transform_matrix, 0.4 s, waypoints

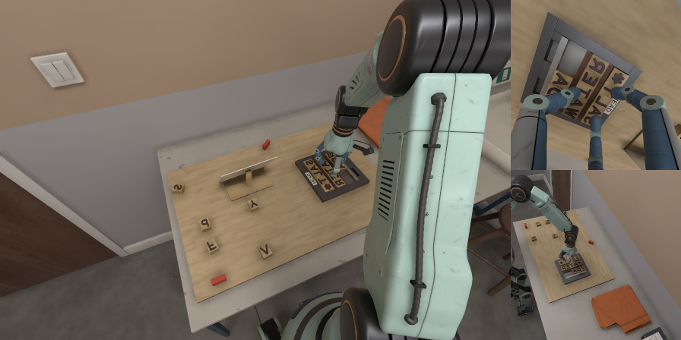R 398 -259 93, -7 0 -100, 0 100 0, 52, tips 0 -34 146, 29 17 146, -30 17 146. Base. Camera 41 180 711, 56 -25 -79, -40 -92 0
matrix: -0.998 0.001 -0.067 0.398 0.001 1.000 -0.001 -0.259 0.067 -0.001 -0.998 0.093; gripper: 0.052; thumb: 0.000 -0.034 0.146; index: 0.029 0.017 0.146; middle: -0.030 0.017 0.146
base: 0.000 0.000 0.000

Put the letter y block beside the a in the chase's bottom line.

matrix: -0.792 0.608 -0.047 0.391 0.609 0.793 -0.021 -0.173 0.024 -0.046 -0.999 0.100
base: -0.001 0.000 0.000
